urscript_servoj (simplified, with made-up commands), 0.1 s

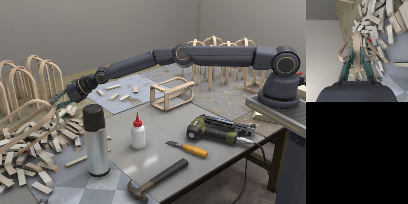R joints -46 86 32 27 144 -13 87, 577 654 212, 43 73 -53, -17 -51 -84, 17. Camera -546 820 736, 80 -42 -44, -47 -88 -1
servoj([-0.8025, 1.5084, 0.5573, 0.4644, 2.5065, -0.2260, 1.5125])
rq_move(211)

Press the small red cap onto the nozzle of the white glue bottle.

servoj([-0.8033, 1.4990, 0.5443, 0.4776, 2.5026, -0.2172, 1.5204])
rq_move(254)
